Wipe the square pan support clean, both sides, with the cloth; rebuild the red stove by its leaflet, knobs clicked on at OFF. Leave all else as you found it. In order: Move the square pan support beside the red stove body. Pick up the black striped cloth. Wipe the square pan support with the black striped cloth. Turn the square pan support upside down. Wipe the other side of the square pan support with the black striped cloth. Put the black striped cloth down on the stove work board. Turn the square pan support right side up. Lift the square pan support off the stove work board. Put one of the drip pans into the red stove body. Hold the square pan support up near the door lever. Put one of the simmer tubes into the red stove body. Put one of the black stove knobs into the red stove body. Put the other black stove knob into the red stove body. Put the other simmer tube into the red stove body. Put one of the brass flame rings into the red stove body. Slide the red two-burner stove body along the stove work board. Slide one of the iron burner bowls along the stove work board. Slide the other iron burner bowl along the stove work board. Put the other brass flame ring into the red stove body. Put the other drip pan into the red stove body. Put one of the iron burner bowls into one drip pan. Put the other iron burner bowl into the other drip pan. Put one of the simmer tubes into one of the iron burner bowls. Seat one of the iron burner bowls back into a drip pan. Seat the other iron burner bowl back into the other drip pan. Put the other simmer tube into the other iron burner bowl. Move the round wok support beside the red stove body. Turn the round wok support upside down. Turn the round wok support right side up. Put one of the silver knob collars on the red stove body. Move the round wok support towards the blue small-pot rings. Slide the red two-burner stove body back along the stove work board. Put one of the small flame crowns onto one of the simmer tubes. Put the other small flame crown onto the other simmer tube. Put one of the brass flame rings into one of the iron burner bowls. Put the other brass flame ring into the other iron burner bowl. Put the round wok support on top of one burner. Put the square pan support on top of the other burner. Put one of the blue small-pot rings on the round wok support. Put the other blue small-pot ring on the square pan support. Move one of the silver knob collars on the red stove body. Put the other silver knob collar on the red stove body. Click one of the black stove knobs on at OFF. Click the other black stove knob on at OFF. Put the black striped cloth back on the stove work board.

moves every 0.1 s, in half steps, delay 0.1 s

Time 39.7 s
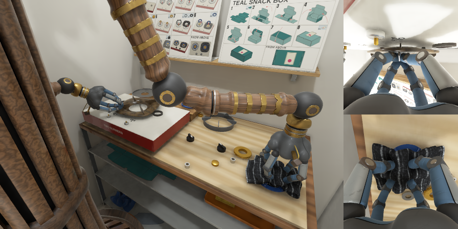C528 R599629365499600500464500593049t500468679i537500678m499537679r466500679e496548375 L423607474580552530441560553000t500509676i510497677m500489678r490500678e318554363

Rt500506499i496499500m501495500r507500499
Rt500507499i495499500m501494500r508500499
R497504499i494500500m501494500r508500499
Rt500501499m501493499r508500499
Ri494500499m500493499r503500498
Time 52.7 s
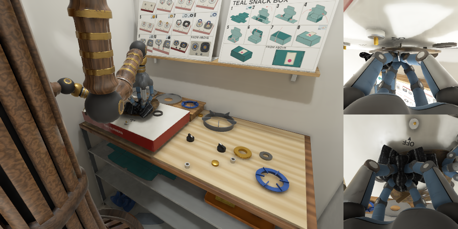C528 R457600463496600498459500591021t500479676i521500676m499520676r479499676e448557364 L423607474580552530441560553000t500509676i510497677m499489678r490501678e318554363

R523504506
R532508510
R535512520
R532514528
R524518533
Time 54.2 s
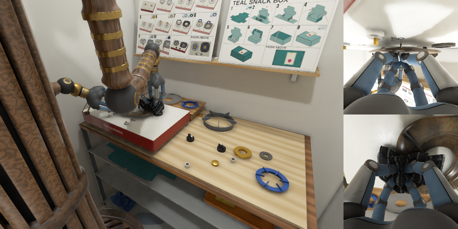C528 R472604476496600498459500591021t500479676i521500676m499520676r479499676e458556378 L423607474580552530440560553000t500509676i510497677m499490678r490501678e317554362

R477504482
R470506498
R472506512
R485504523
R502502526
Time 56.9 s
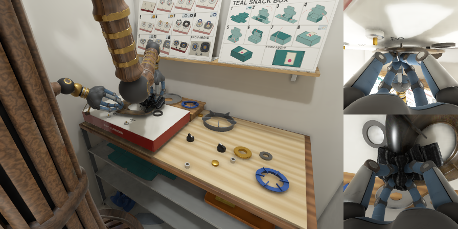C528 R470604493497600498459501591021t500479676i521499676m499519676r479498676e466553392 L423607475580552531440560553000t500509676i510497677m498490678r490502679e318554362

R490502498
R501504502
R506506504
R500504500
R495504498 Lm502549451
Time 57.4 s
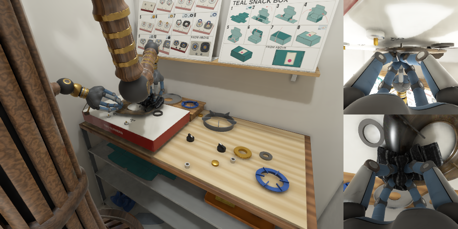C528 R469605494497600498459500591021t500479676i521499676m499519676r479498676e466553393 L423607474579552531440560552000t500509676i510497677m498490678r490502679e317554362

R490504498 Lr550496448
R489506501 Li452504452
R489506510
R489506522
R480510531
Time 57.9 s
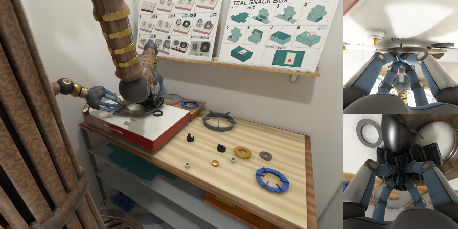C528 R468605495497600498459500591021t500479676i521499676m499519676r479498676e466553394 L423607474579552531440560552000t500509676i510497677m498490678r489503679e317554362

R473512534
R466516531 Li455508455m508544456r551496449
R462518522 Li462509461m510544455
R453518513t500533476
R443516507 Lt500507503i507509507m511497504r501495500
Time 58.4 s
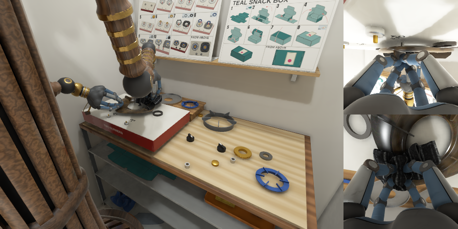C528 R465606501498600498460501591020t500477676i520497676m498517675r479497676e468551400 L424606474579552531440560553000t500509675i501491672m489495674r489505679e318554363

R434512507 Li506509507m511498505
R436510510 Lt500505503i504509506
R455504521 Lt500497499i493508496m508506497r513494494
R476502528 Lt500496498i489507493m505510493r515495493
R493502530 Lt500494497i486508491m505514491r517495491
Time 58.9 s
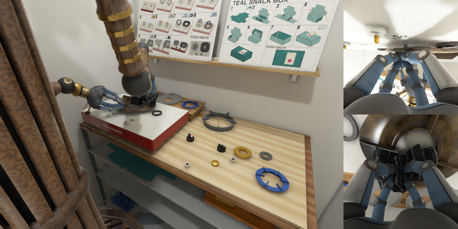C528 R455606504498600498459501591020t500477676i520496676m498516675r479496676e466550403 L424607474580552530440561553006t500513678i511492681m495488681r485505681e318554363

R506502524 Lt500494497i485508491m505515491r517495491
R515502508 Lt500496498i488507493m505512493r514496492
R493496490500500500500 L504496498t500495498i488502493m505512493r515496492
R486496487 L506494495t500494497i486502492m505514492r517496491
Li485502492m505515492r518496490
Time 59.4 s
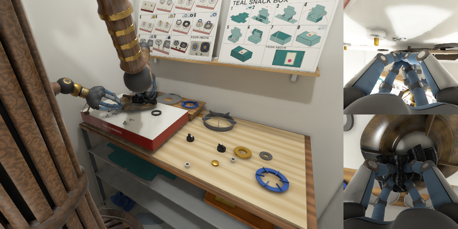C528 R455606509497600498459501591021t500477676i521498676m498517676r479497676e467549407 L423607474580553530440560553001t500511677i508498679m495490679r488504680e317554363

Lt500493496i484502491m505516491r519497489
Lt500493495i484503490m505516490r519496488
Lt500498499i492503495m506508495r511496494
Lt500499502i499503500m506502500r505495499
Lt500500502i499503500r504495499
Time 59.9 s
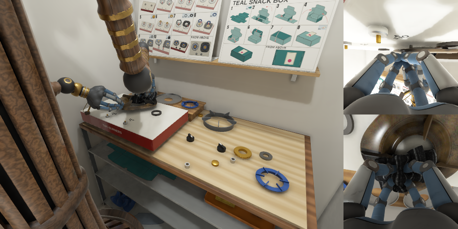C528 R454606508497600498459500591021t500477676i521498676m498517676r479497676e467549406 L424607474580553529440560553001t500511677i508498679m495491679r488504680e318554363

L501500497500498500500t500506500i509503499m505492499r494496498
L501498497500494500500t500512499i513502498m503487498r489497497
L501494497500486500500t500516500i518501499m502483499r483498499
L502490495500478500500t500515500i516500500m500485500r485499500
L503488492500470500500t500512501i510500501
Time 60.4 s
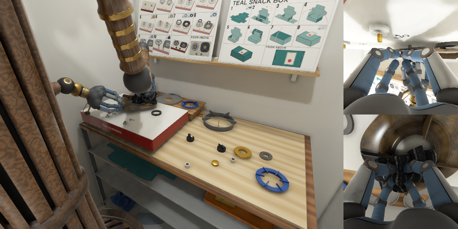C528 R455605508497600498459500591021t500477676i521498676m498517676r479497676e467549406 L424606474578553533438560550024t500522678i521501678m501479678r478499679e317553361

L504486491500464500500t500506500i504500500r496500500
L505486493502460499500t500500501r499501500
L509488495502460499500t500497500i500499500
L512488501500462500500m499501500e541496466
L514492506500464500500t500498500e542498481
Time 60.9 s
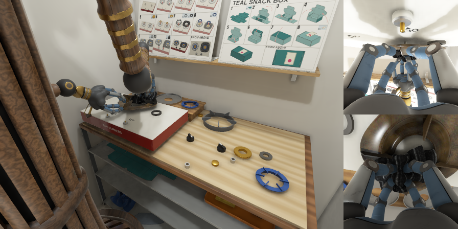C528 R455605508497600498459500591021t500477676i521498676m498517676r479497676e467549406 L424603473563553557425561527042t500532679i530501679m501470678r470499679e321551349

L514494511501466502500i499500500e549500486
L514500515501470502500e557500489
L514506515502476499500
L513514516502484499500
L509520513
